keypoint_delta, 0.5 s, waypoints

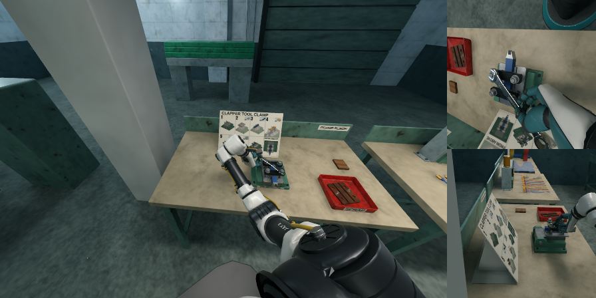R 195 542 588, 67 27 69, 3 92 -39, 0, tips 24 52 117, 28 70 125, 8 59 121, -10 40 67, -22 39 59. Base. Camera 1568, 0 64 76, 100 0 0

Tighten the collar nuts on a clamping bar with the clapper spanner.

R505500489482498517484498517t494514492i499490498m498488495r500500500l501499501 B500500499
